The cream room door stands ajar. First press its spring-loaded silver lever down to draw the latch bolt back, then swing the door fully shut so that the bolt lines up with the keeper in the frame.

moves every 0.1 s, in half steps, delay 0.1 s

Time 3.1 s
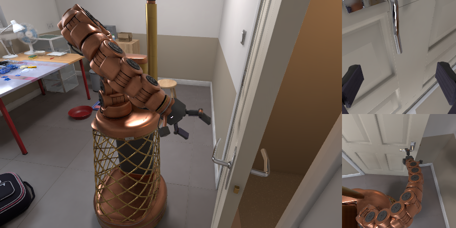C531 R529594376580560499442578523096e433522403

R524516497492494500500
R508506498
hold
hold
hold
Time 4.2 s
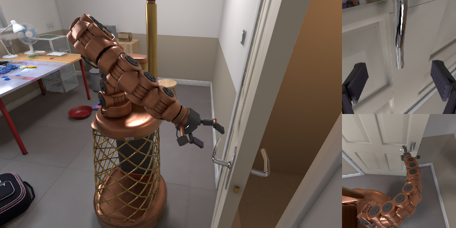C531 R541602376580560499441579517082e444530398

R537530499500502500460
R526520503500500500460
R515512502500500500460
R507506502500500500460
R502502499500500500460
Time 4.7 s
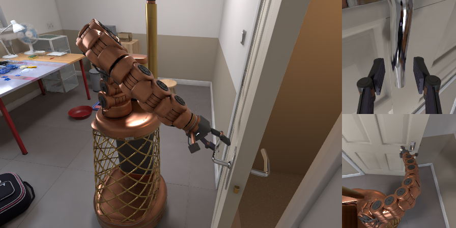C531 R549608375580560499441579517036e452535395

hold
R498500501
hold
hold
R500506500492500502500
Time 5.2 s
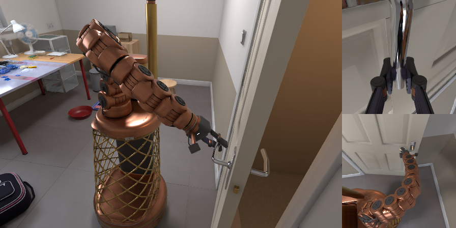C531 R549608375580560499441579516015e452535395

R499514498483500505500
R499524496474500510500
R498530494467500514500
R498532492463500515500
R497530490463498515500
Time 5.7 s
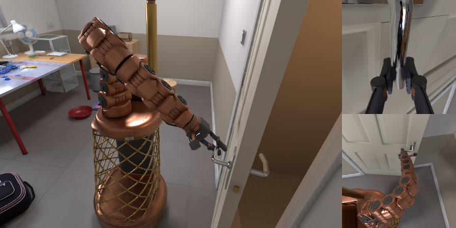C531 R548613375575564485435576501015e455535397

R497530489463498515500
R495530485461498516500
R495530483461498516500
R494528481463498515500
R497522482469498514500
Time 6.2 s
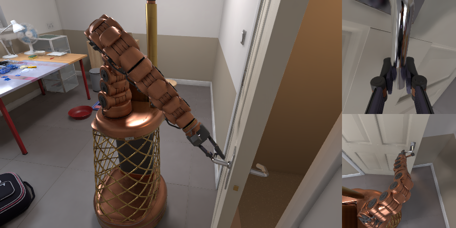C531 R547620372568564463427564478015e463535402

R500518485476498511500
R508512485
R521508485494496506500
R544504478497492505500
R563504473497488503500
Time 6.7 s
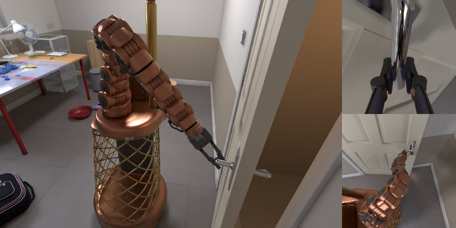C531 R551622367566563458425557467015e472537403

R577502470496486501500
R579502472496484501500
R574502475496486501500
R565500480496488501500
R550500485496490501500
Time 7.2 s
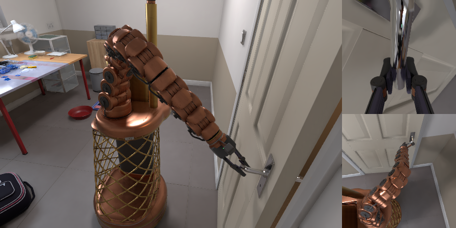C531 R571622361571562467430557458015e484543398

R538500488496492501500
R529500491494494502500
R523500493
R519500492496496501500
R517502493
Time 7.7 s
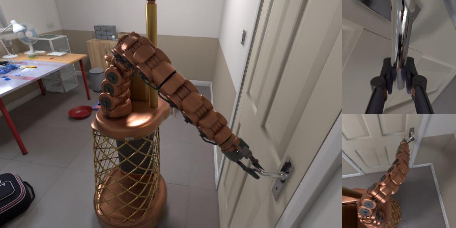C531 R579622359572562470432557454015e489547398

hold
hold
R506498498504498501500
R507492504513498500500
R509486508523498499500
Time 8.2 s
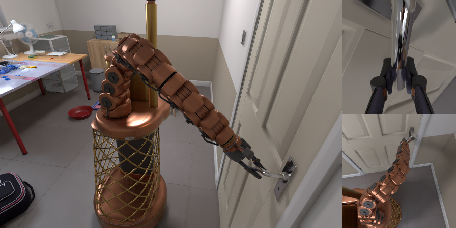C531 R579622359573563473433560456015e489547398

R510480512530500497500
R510476512534500496500
R510474512536498495500
R509474510536498495500
R509474508536498495500
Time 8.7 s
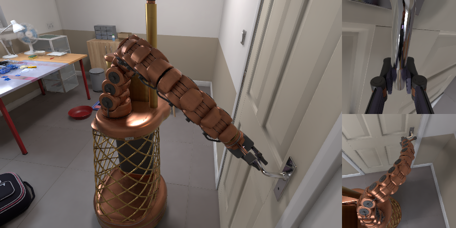C531 R580615363575565494435573478015e488546396

R508474506536498495500
R507472504534500496500
R509476501528500496500
R506482500520500496500
R498492501510502497500
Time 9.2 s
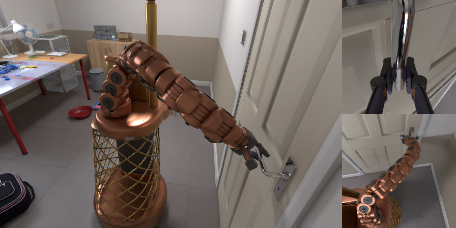C531 R580608365578561514438578502015e489548393

R490498501
hold
R492498502
R492498502500500500500
hold
R492498502500500500540
R496498501500498500540
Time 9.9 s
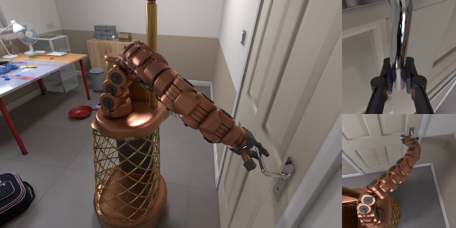C531 R580608365578560514439579504014e488548393

R500498500500498500540
R503498497500500500540
R498496499500500500540
R486490496500500500540
R475480493500500500540
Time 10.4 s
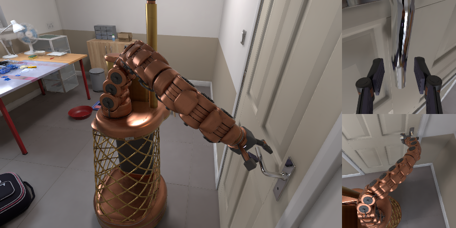C531 R579607365578560515439579504047e488548393

R458466492500500500540
R442452488500500500535
R429444486
R424444485
R429444486
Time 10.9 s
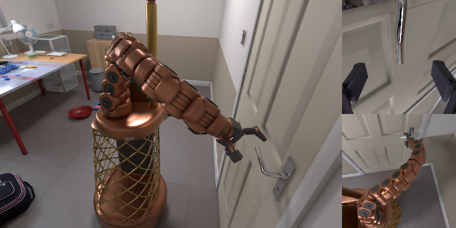C531 R566597362578560514439579504091e475540391

R440454489
R458470494
R476480497
R489492499
hold
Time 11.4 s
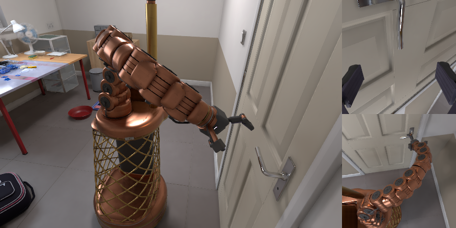C531 R554587360578560515439579504096e462532390

hold
hold
R500500500
hold
hold
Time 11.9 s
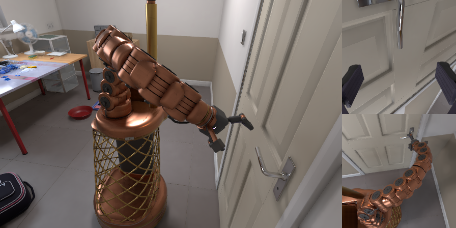C531 R554588360578560515438579504096e462532390

hold
hold
hold
hold
hold
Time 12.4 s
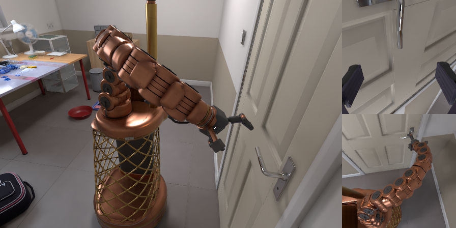C531 R554588360578560515438579504096e462532390

done
